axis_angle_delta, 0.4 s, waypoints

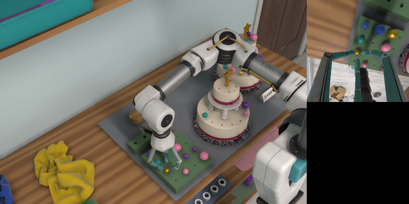R 370 173 95, -2 -7 -100, -24 -97 7, 28, tips 0 -20 200, 18 10 200, -18 10 200. Camera -177 645 1158, 56 -44 -71, -65 -76 -4

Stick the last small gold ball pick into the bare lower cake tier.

position: 0.0 0.1 -2.8; gripper: 2.8; thumb: 0.0 0.0 0.0; index: 0.0 0.0 0.0; middle: 0.0 0.0 0.0
